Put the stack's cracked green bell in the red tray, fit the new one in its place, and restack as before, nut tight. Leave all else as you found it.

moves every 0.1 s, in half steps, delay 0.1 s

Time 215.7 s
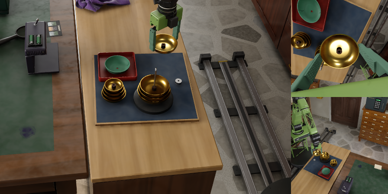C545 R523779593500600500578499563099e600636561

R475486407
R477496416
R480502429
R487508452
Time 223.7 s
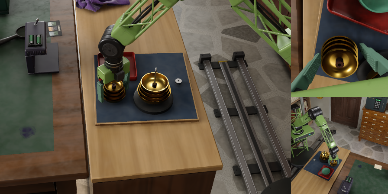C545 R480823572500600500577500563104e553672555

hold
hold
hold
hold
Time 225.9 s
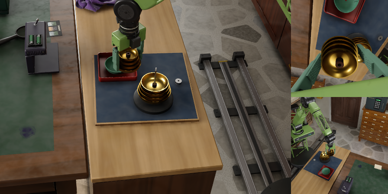C545 R494782571500600500577500563091e581646549

R582478493
R572490493
R559498494
R540508497
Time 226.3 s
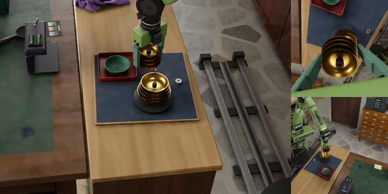C545 R511777569500600500578500563091e594637548

R521510499
R508506500
R502500499
hold
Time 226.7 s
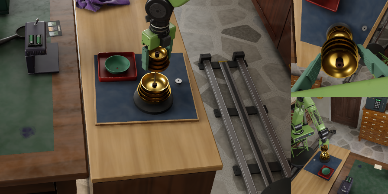C545 R517780569500600500577500563091e597635548

hold
hold
R500500500
R500504500
R500506500
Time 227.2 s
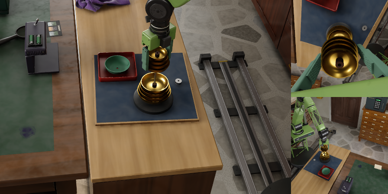C545 R517780569500600500577500563091e596636548

R502506500
R502506500
R500506500
R500506500
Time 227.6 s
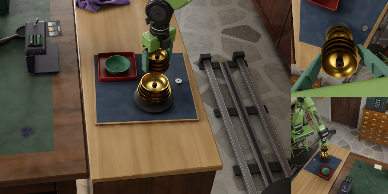C545 R517782569500600500577500563091e595636548

R500506500
R500506500
R500506500
R500506500
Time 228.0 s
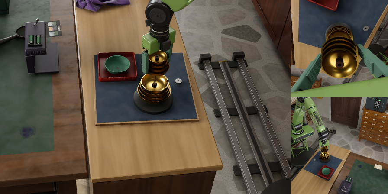C545 R517784569500600500577500563091e594637548

R500504500
R500502500
hold
hold
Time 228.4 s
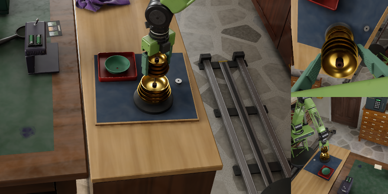C545 R517786569500600500577500563091e593638549

hold
R500510500
R500524500
R500538500
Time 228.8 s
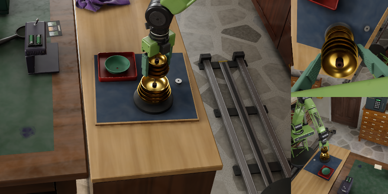C545 R517788569500600500577500563091e592638549

R502540500
R500542500
R500538500
R500526500
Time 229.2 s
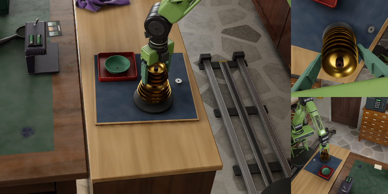C545 R517798569500600500577500563091e586643550

R500516500
hold
hold
R502498499500500500513
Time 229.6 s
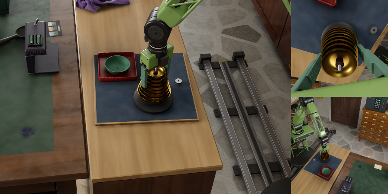C545 R517801569500600500577500563091e583645551

R502500499
R500502500
hold
hold
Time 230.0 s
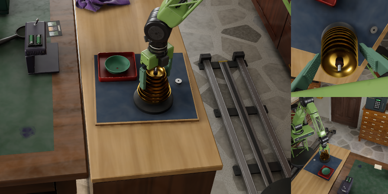C545 R517801569500600500577500563104e583645551

hold
hold
R500486500
R500470500
R500448500
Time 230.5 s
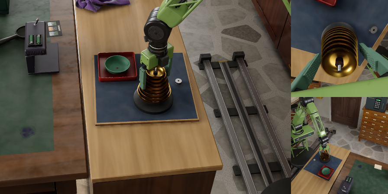C545 R517800569500600500577500563104e584644551

R500434500
R500430500
R503438503500500500460
R511458513500500500460
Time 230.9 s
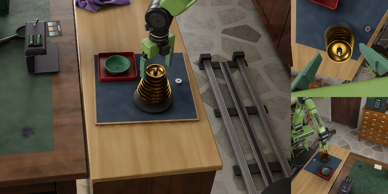C545 R517787569500600500577500563104e592638549

R527474525500500500460
R546490546500500500460
R561500560500500500464
R567518564
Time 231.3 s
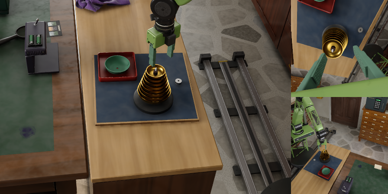C545 R523781575500600500577500563064e600634551

R563538561
R553560552
R541576541
R530588530
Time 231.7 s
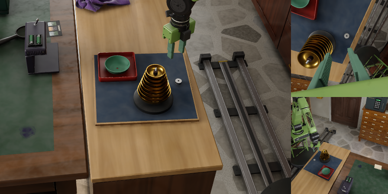C545 R536788588500600500578501563042e602635559

R521592522
R514592512
R507584506
R503562503
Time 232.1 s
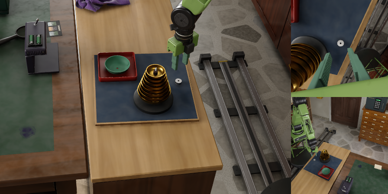C545 R541808593500600500577500563042e591644569

R501540502
R502520500
hold
hold
